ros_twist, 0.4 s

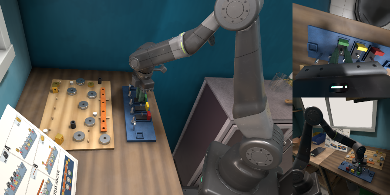R 531 -144 894, 0 0 -100, -76 65 0, 16. Base. Camera 335 555 1509, 18 -75 -64, -92 -36 17

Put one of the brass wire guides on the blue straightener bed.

twist: {linear: {x: 0.011, y: 0.024, z: 0.095}, angular: {x: 0.02, y: -0.01, z: 0.06}}
gripper: {position: 0.031}
cmd_vel: {linear: {x: 0.000, y: 0.000}, angular: {z: 0.000}}
